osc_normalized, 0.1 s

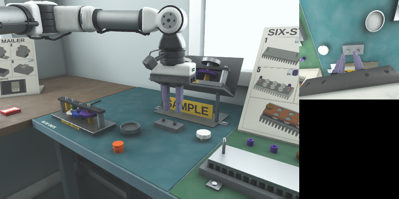R 677 -211 67, 0 0 -100, 1 100 0, 24. Base. Camera 165 -443 269, 82 49 -30, 50 -87 -4

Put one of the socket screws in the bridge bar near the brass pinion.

[-0.002, -0.003, -0.001, 0.000, 0.000, 0.000, 0.56, 0.000, 0.000, 0.000]
